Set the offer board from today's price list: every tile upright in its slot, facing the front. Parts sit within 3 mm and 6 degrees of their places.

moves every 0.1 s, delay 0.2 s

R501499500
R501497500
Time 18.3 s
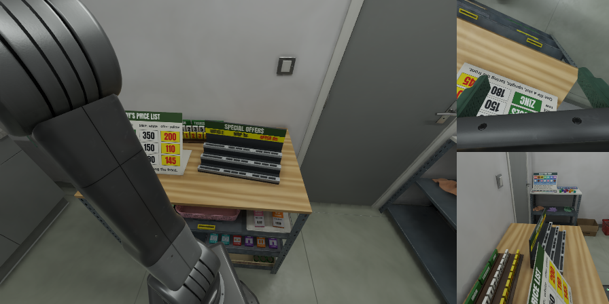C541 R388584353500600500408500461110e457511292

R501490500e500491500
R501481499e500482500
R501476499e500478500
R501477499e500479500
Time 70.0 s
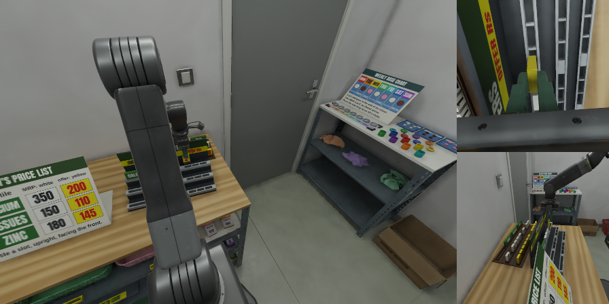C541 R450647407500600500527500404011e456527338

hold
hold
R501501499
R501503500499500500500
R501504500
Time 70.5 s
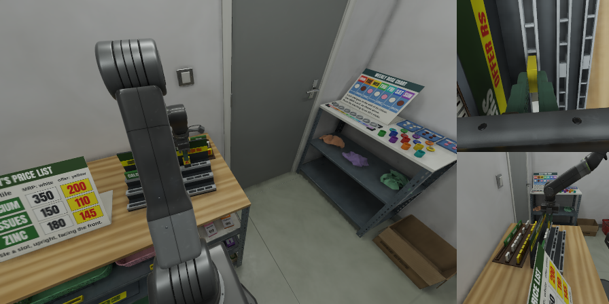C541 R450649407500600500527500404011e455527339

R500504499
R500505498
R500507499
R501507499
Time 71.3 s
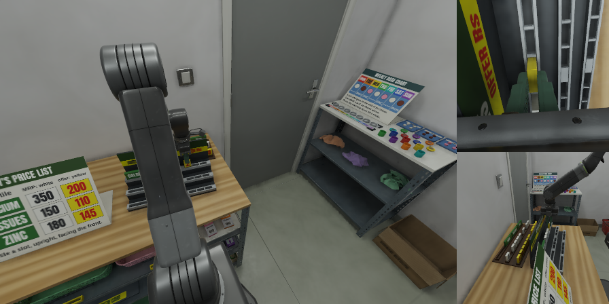C541 R450654407500600499527499404011e455530342

R500500499500500499515
hold
hold
hold
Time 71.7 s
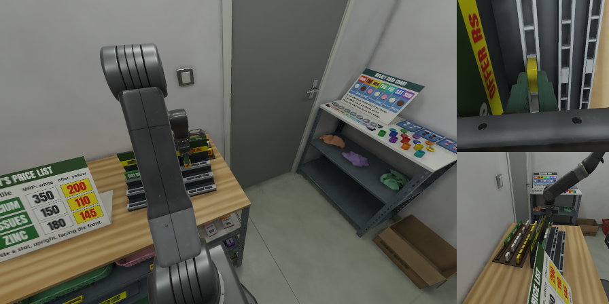C541 R450654407500600499527499404011e455530342

hold
hold
R500495499
R500487499
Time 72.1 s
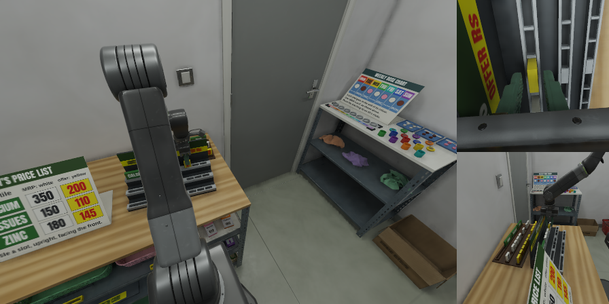C541 R450654407500600499527499404026e454530342

R499474499
R496460500
R488450501
R479448502
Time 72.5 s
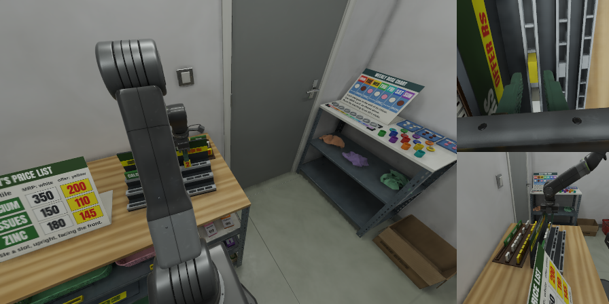C541 R450646407500600499527499404026e455528339

R467457504
R455473506500500500500
R446487507
R441496508
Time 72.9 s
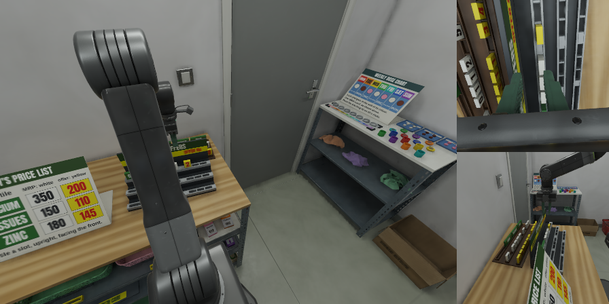C541 R438626410501600499527499404026e455523331

R440503508
R441509508501500501500
R443516507
R446524507
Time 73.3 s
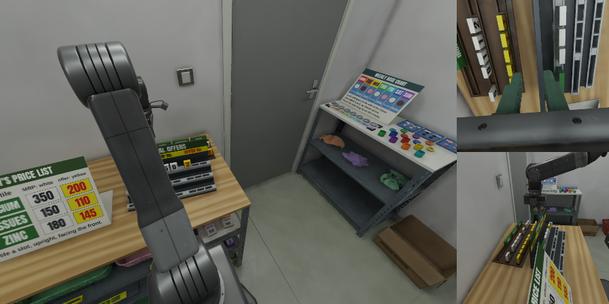C541 R413625414501600499527499404026e443528334

R451532507
R456539506
R463545505
R472550504
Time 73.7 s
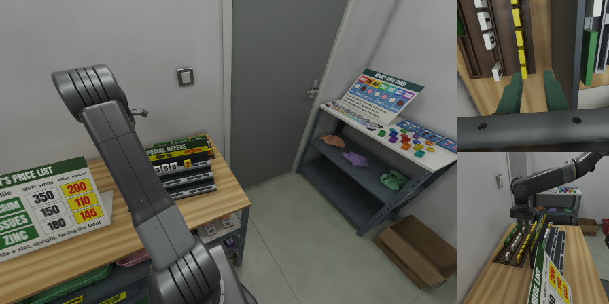C541 R389637418501600500527499404026e429539341

R481548503
R490541501
R497530500
R500519500
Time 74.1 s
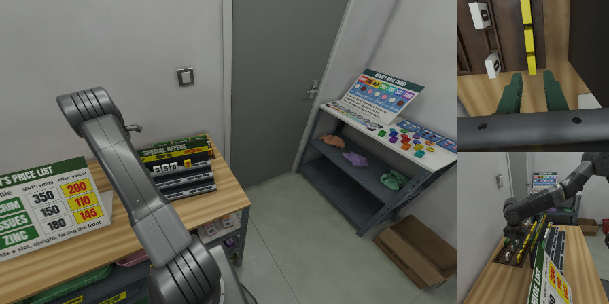C541 R378658420501600500527499404026e418554348

R501510500
hold
hold
hold
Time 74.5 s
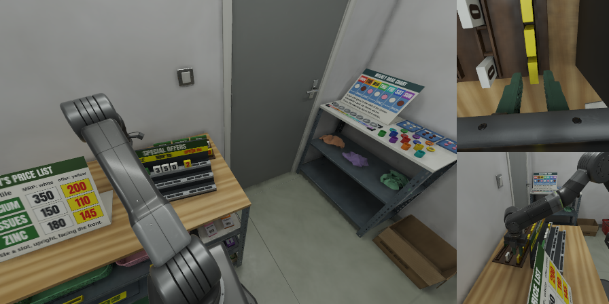C541 R377666420500600500527500404026e415559350

hold
hold
R502499499
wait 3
R501504500
R501509499
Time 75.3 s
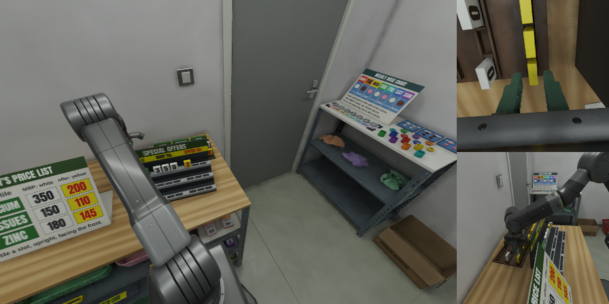C541 R377666420500600500527500404026e415558350

R501510499
R500507499500499500474
hold
R501500500
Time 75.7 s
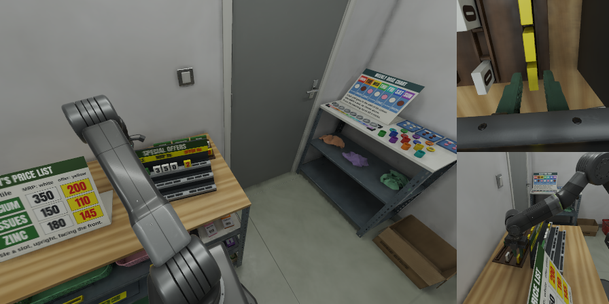C541 R377670420500600500527500404026e415560351

hold
hold
R501499499
R501498499
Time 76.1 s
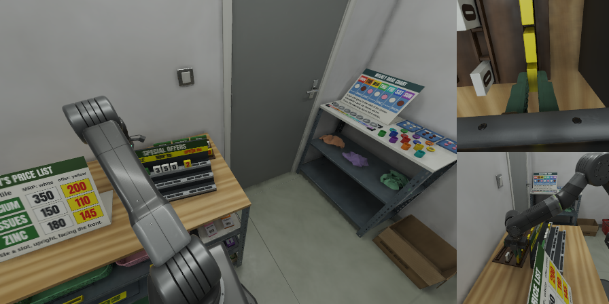C541 R377670420500600500528500404011e415561351

R501491499
R501481499
R501464499
R503450499
R509442499
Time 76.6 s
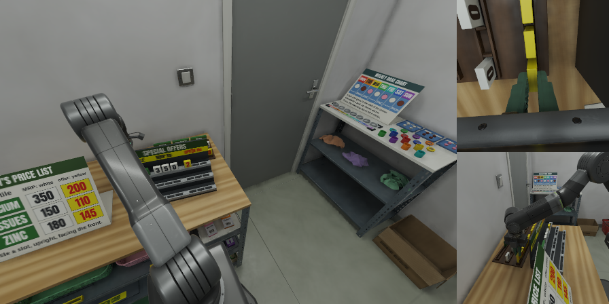C541 R377662419500600500528500404011e416556349

R517441498
R528444497
R538450496
R546457495500501500500
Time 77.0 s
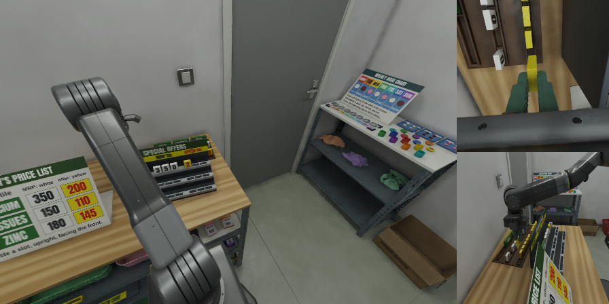C541 R382639419500600500528500404011e422547344

R552464494
R557474493
R560483493
R562491494
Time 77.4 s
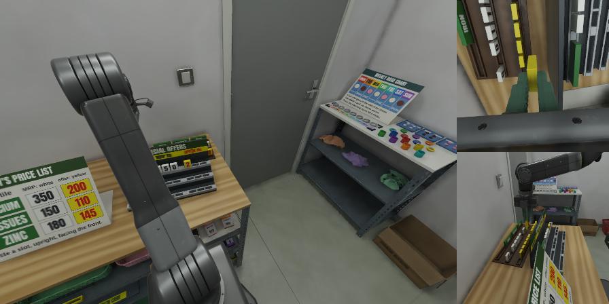C541 R406621416500600500527501404011e440530335

R563496493
R564499493
R563501493
R558512493
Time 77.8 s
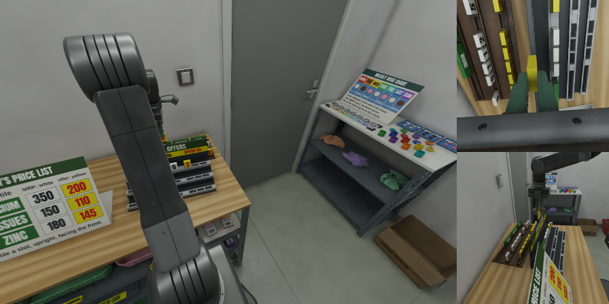C541 R430618413499600500527500404011e450524331

R552525494
R539540496
R525549497
R513547497
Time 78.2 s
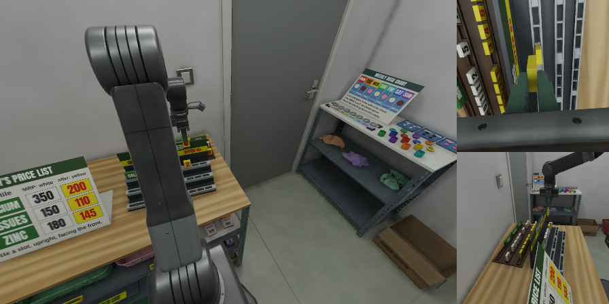C541 R456629411499600500527500404011e460522332

R505538498
R501526498
R500515498
R500506499
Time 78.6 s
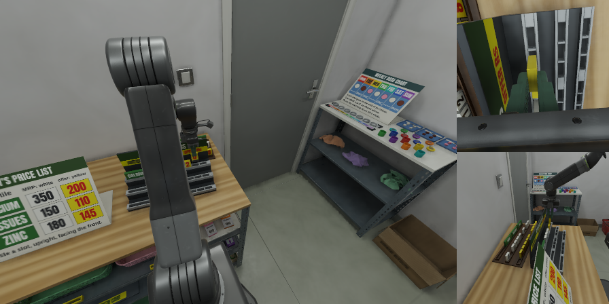C541 R460646410500600500527500404011e460526338

R499501499
hold
hold
hold
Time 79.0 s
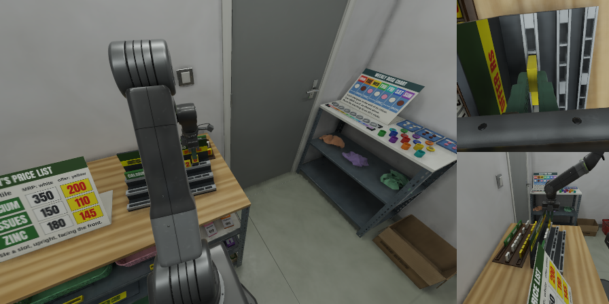C541 R459649410500600500527500404011e460528341

hold
hold
R499499499
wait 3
R500501499
R500503499
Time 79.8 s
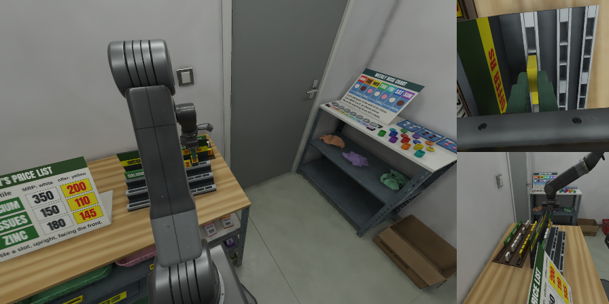C541 R459648410500600500527500404011e459528341

R500504499
R500504499
R500506499
R500507499
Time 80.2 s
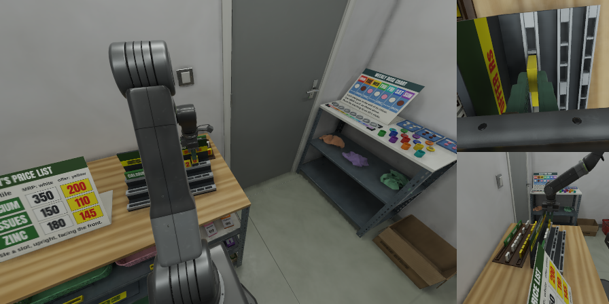C541 R459650410500600500527500404011e459528341

R500507499
R500506499
hold
hold
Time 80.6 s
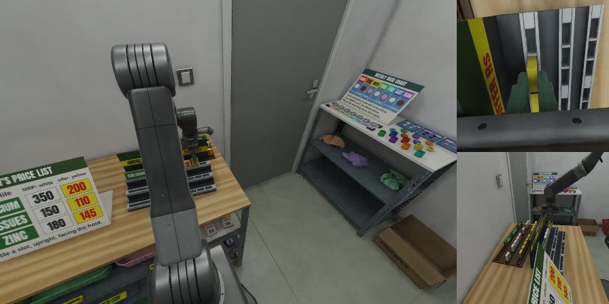C541 R459653410500600500527500404011e459530343

hold
R500500499500500500515
hold
hold
hold
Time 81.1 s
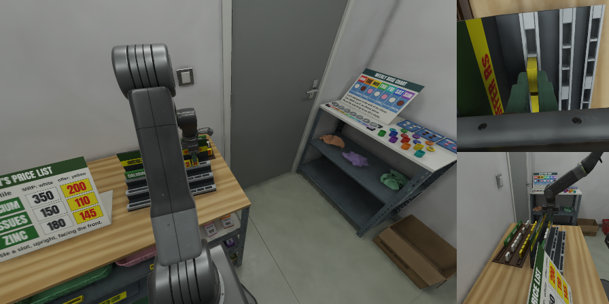C541 R459654410500600500527500404011e459530344

hold
hold
R501495499
R501487498
R498475499
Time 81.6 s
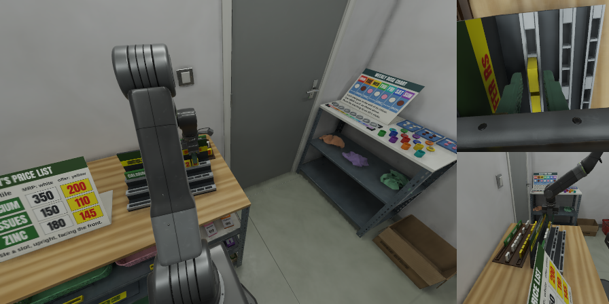C541 R459654410500600500527500404026e459530344

R495460500
R488450501
R479447501
R467457504
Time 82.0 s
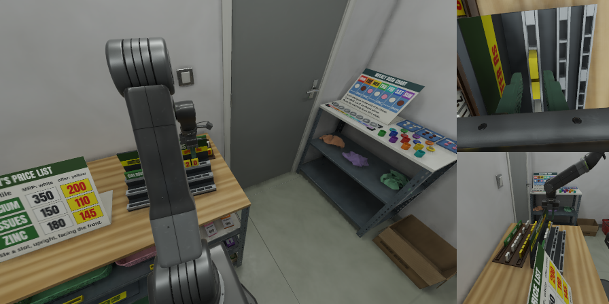C541 R458643410500600500527500404026e460526338

R456473506
R447487508
R442496508
R440503508
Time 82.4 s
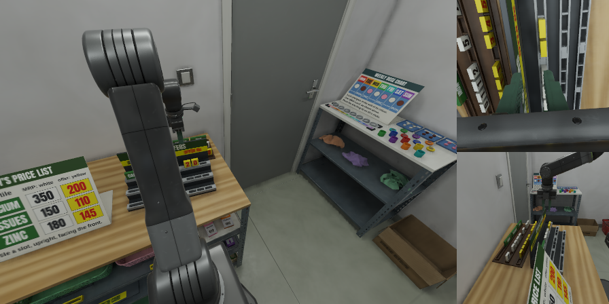C541 R444625413500600500527500404026e456523332

R441509508
R443517508
R446524507
R451532506
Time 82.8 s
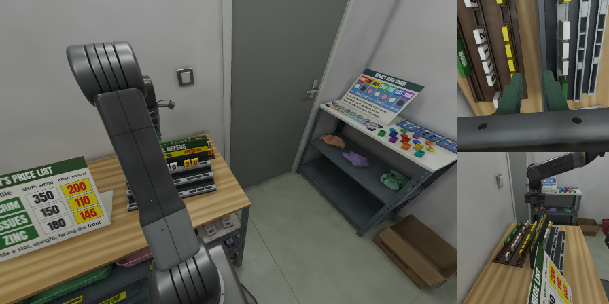C541 R419626417501600500527500404026e444529336

R457539506
R464545505
R472549504
R481547502
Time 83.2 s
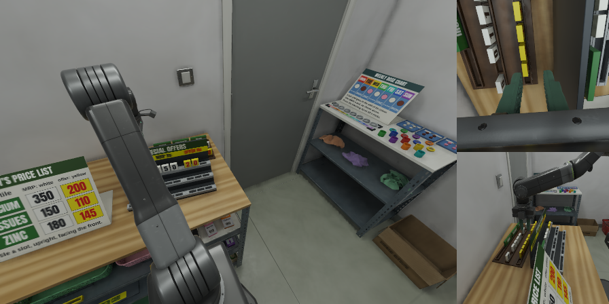C541 R396640421501600500527499404026e430541344

R490541501
R497530500
R500519500
R501509500
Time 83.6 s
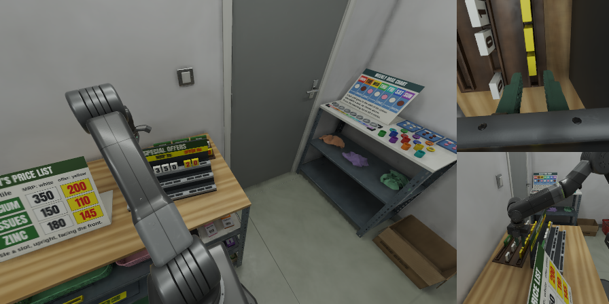C541 R387660422501600500527499404026e421553350

hold
R501500499
hold
hold
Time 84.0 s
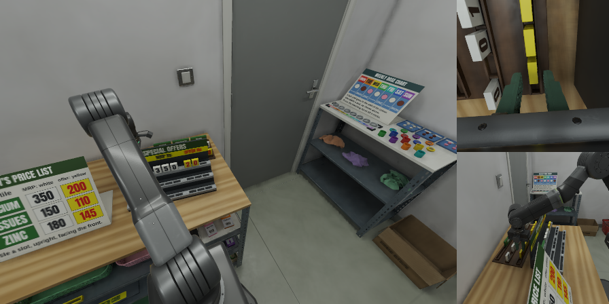C541 R387666422500600500527500404026e420556352

hold
hold
R502499500
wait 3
R501504499
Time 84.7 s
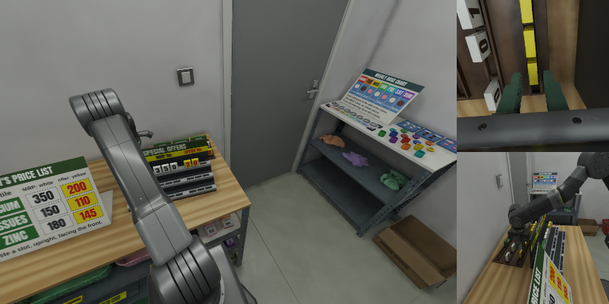C541 R387666422500600500527500404026e420556352

R501509499
R501510500
R501507500500499500474
R501503499
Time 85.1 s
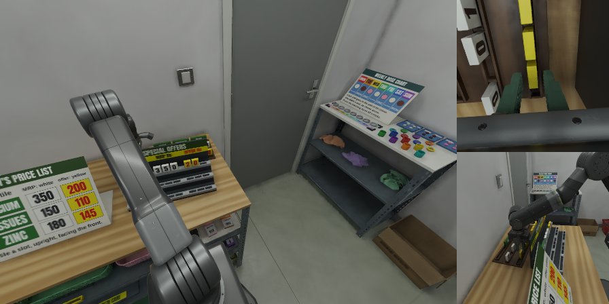C541 R387669422500600500527500404026e420557353

hold
hold
R501498499
R501491499
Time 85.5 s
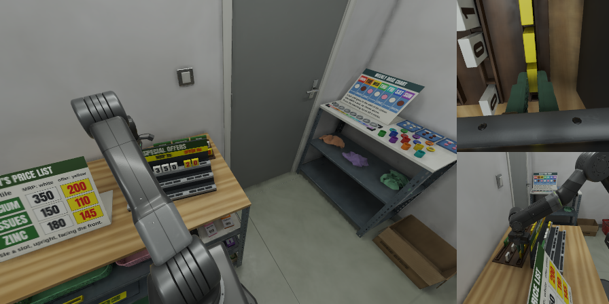C541 R387670422500600500528500404011e419558353

R501481499
R501465500
R502451500
R509443499
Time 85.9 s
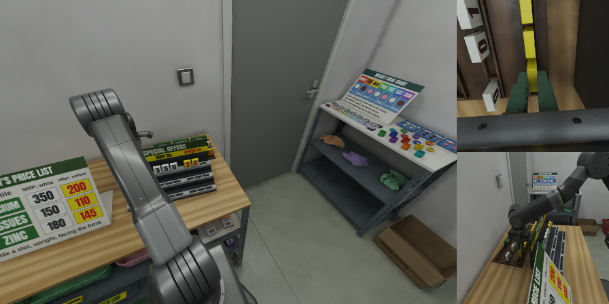C541 R387664422500600500528500404011e420556352

R518441497
R528444496
R537449495
R545457495500501500500
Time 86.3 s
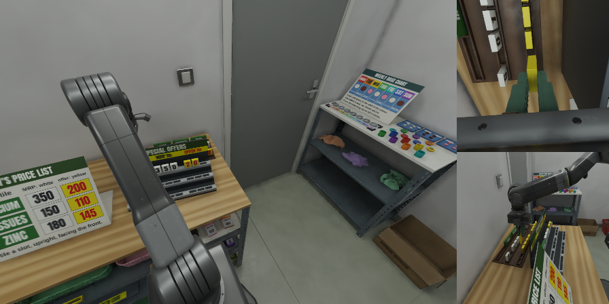C541 R392640422500600500528500404011e427545346

R552465494
R557474494
R560482493
R561490493
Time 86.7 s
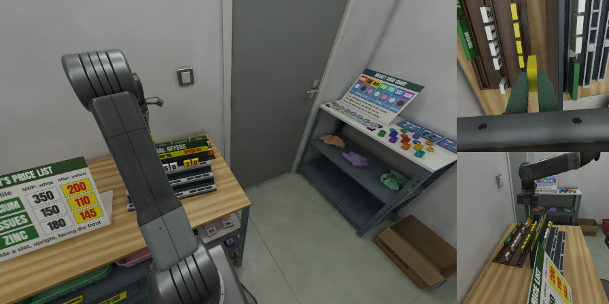C541 R413622419500600500527500404011e440532338

R562496493
R563499493
R562501492
R558512493
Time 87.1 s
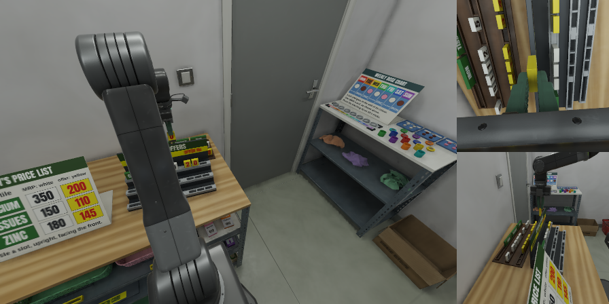C541 R440619416499600500527500404011e453524332

R551526494
R538540496
R525549496
R513546497
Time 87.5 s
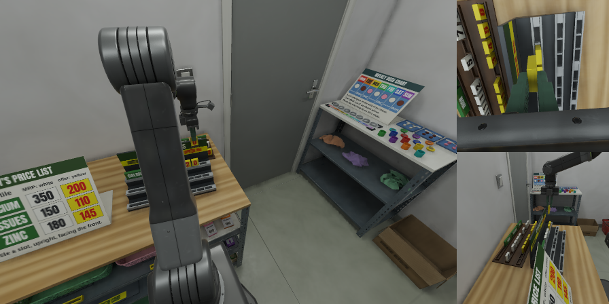C541 R463627413499600500527500404011e463522332

R504538498
R501526499
R500515499
R500506498
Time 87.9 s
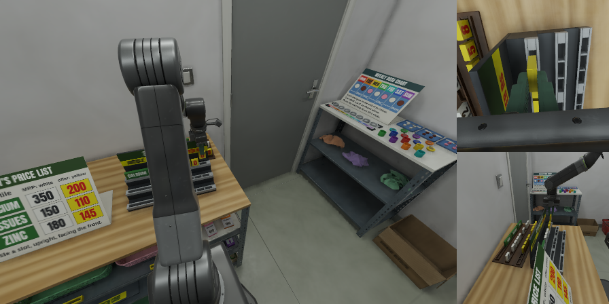C541 R469646412500600500527500404011e464527340

hold
hold
hold
hold
hold
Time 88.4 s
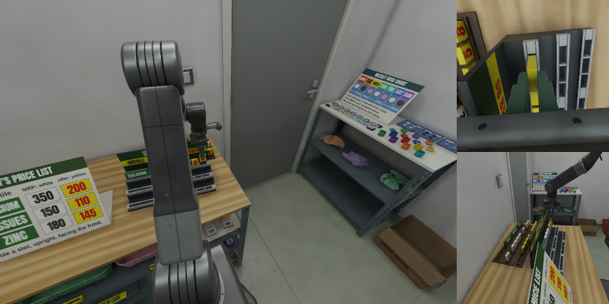C541 R469649412500600500527500404011e464529343

R499499499
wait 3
R500501499
R500503499
R500504499
R500504498
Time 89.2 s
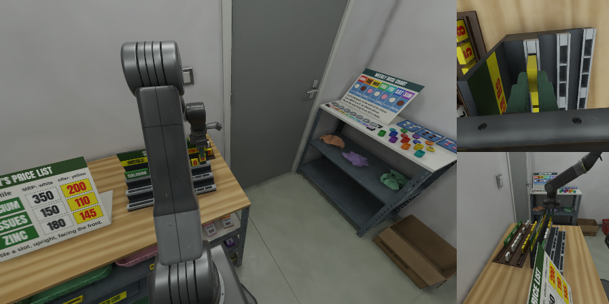C541 R468649412500600500527500404011e464529343

R500506498
R500507499
R500507499
R500506499
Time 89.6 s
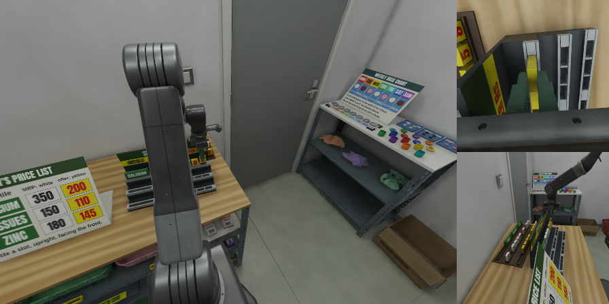C541 R468652412500600500527500404011e463530344

hold
hold
hold
R500500499499500500515
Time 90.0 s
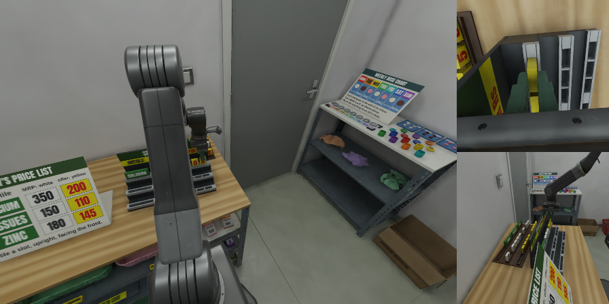C541 R468654412500600500527500404011e463531346

hold
hold
hold
hold
hold
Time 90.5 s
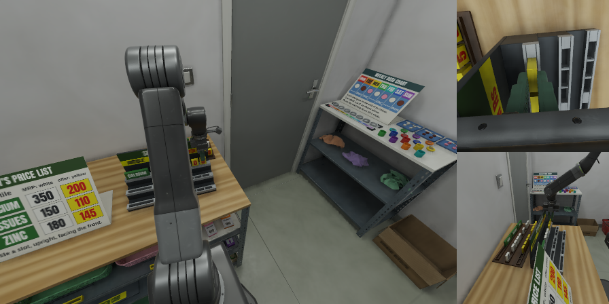C541 R468654412500600499527499404017e463531346

R500495499
R500487499
R499473500
R498457501
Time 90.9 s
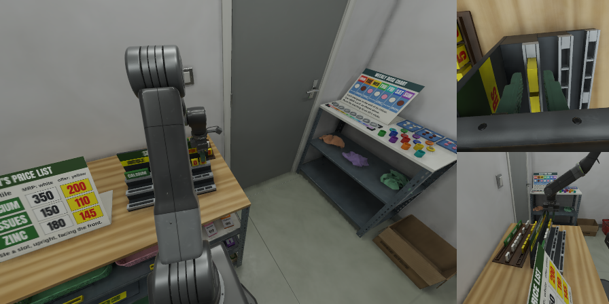C541 R469653412500600499527499404026e463531346

R495447505501500500500
R492442511
R487448519
R481459528501500500500
